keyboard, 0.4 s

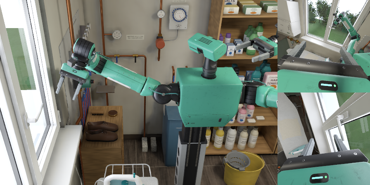R -306 672 1079, -38 84 -38, -92 -37 10, 63. L 456 522 1168, -93 19 -31, -32 -2 95, 110. Camera 2320, 0 52 85, 100 0 0

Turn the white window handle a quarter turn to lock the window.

R> a39 f7 s12 i13 e6 j10 L> s1
